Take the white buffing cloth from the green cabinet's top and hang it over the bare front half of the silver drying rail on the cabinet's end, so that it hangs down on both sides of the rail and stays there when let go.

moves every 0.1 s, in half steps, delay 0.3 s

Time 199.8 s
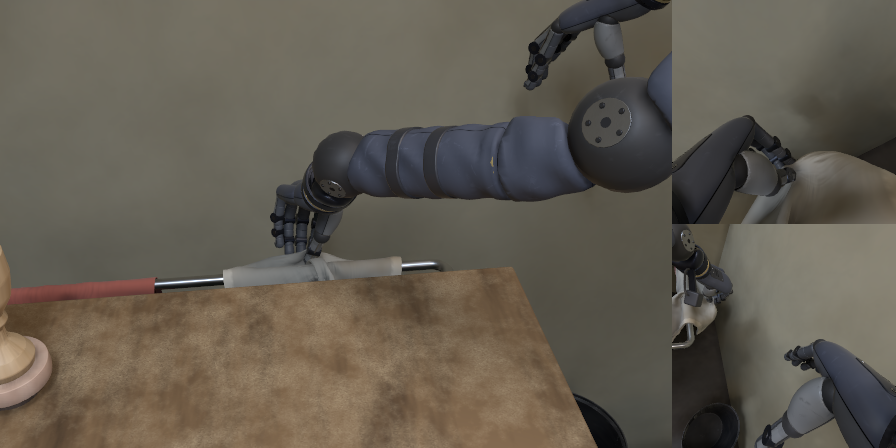C533 R570595470500600500423500563096t515488623i521606624m504606625r487607622l472604602e652588484 L487648463477597500521505402000t514462625i521447626m505448626r487453622l472452609e559573395

Lt501516500i498486499m501486500r501492499
Lt500511500i500492499m500493500r500493499l501493499
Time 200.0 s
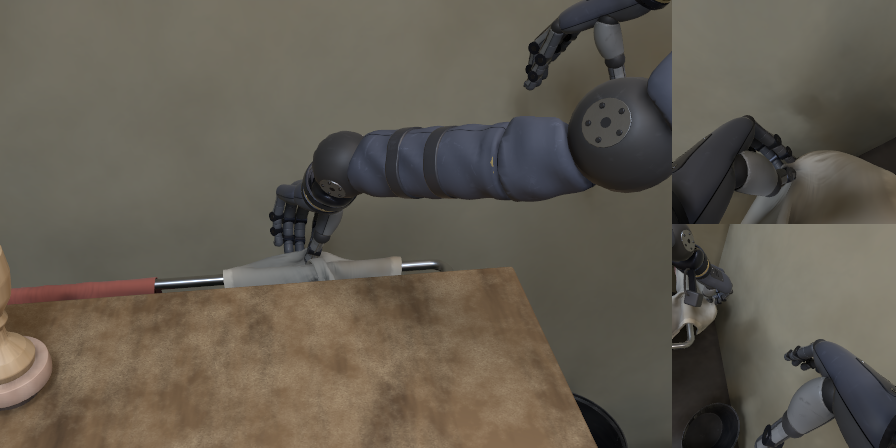C533 R570595470500600500423500563096t515488623i521606624m504606625r487607622l472604602e652588484 L487648463477597500521505402000t515461624i523445626m504445625r487447622l471446610e559573395

Lt500504500i500498499m500498500
Lr500496500l500497500
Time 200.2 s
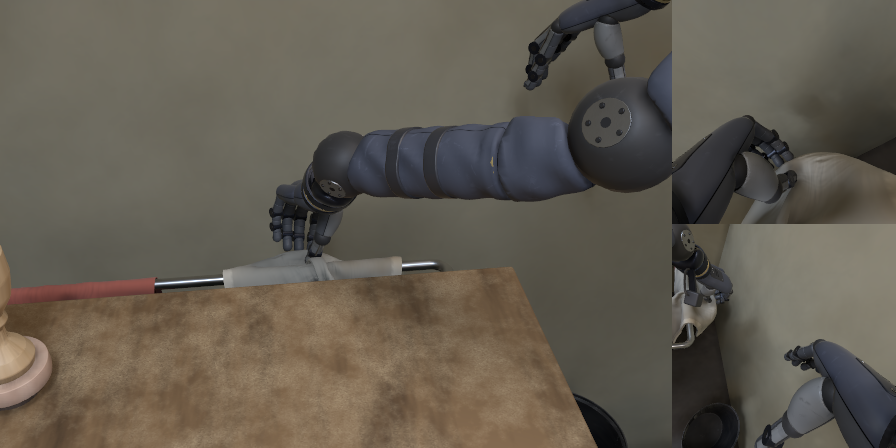C533 R570595470500600500423500563096t515488623i521606624m504606625r487607622l472604602e652588484 L487648463477597500521505402018t515468624i521436626m504436625r487437622l472435610e559573395

L500488506501500498500r500497500
L498468514500504494500t500501500i500499500m500499500r500497500l500498500
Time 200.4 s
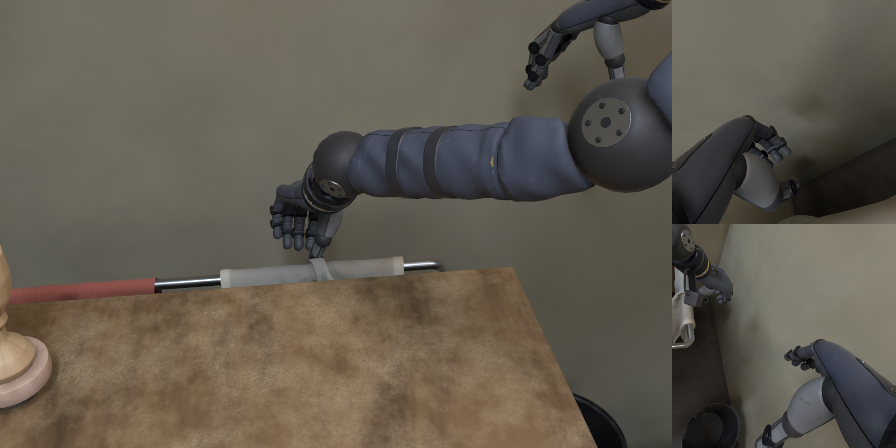C533 R570595470500600500423500563096t515488623i521606624m504606625r487607622l472604602e652588484 L487648463477597500521505402029t515475624i521431625m504431625r488434621l472431609e559573395

L497448518500506489500t500503500i500497500m500497500r500496500l500497500
L496434516502508486500t500501500i500498500m500498500r500499500l500498500
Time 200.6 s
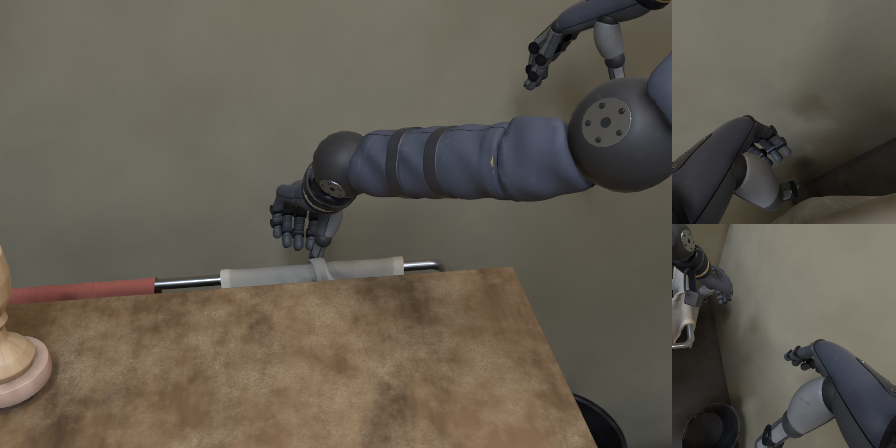C533 R570595470500600500423500563096t515488623i521606624m504606625r487607622l472604602e652588484 L487648463477597500521505402029t515475624i521431625m504431625r487432621l472429609e559573395

L496422509499510482500t500506500i500495500m500494500r500495500l500494500
L495406502497510480500t500501500i500499500m500499500r500499500l500499500
